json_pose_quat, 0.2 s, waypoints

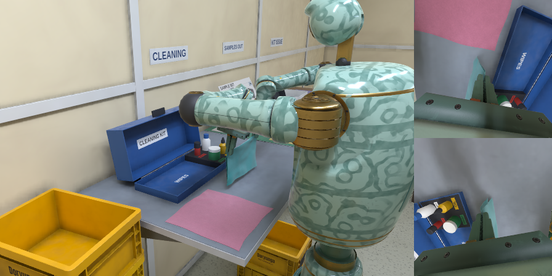R 409 -286 150, 16 1 -99, -99 -1 -16, 3. L 411 -55 150, 17 0 -98, 98 2 17, 3. Base. Camera -111 943 587, 50 -80 -32, -85 -53 0
{"right": {"position": [0.409, -0.286, 0.150], "rotation": [0.060, -0.707, 0.703, -0.056], "gripper": 0.003}, "left": {"position": [0.411, -0.055, 0.150], "rotation": [0.064, 0.699, 0.710, 0.060], "gripper": 0.003}, "base": [0.000, 0.000, 0.000]}

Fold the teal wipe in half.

{"right": {"position": [0.453, -0.287, 0.146], "rotation": [0.075, -0.709, 0.698, -0.072], "gripper": 0.005}, "left": {"position": [0.453, -0.055, 0.147], "rotation": [0.077, 0.697, 0.708, 0.077], "gripper": 0.006}}
